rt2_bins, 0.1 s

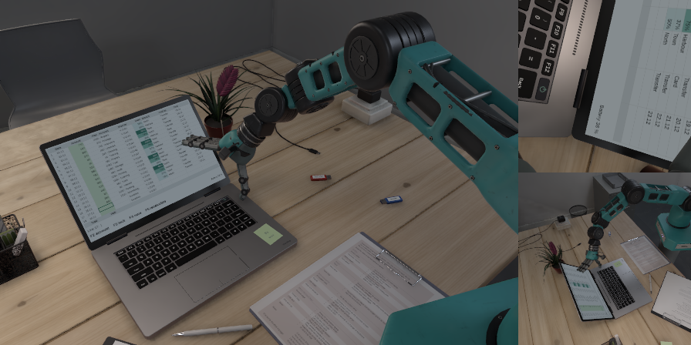R 630 313 60, 17 59 -79, 63 55 55, 106, tips 0 -83 105, 19 93 101, 0 93 101, -19 94 100. Camera -127 442 676, 74 -23 -63, -29 -96 1

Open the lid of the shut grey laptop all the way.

0 126 127 134 128 128 128 0 128 130 132 128 128 128 128 128 128 128 127 129
